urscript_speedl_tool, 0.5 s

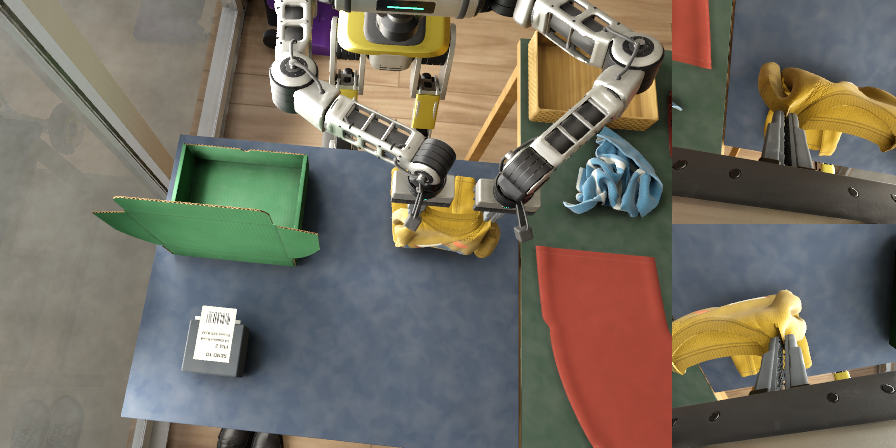R 156 1009 344, 0 100 -6, -100 0 10, 4. L 310 1009 329, -1 100 -4, -100 -1 10, 3. Base. Camera 1220, 0 96 29, 100 0 0

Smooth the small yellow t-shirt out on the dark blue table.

speedl(in_tool([-0.001, 0.024, -0.001, 0.00, 0.00, 0.04]), a=5) # right
rq_move(241) # right
speedl(in_tool([0.007, 0.024, 0.001, 0.01, 0.00, 0.04]), a=5) # left
rq_move(255) # left
set_base([0.003, 0.000, 0.068])
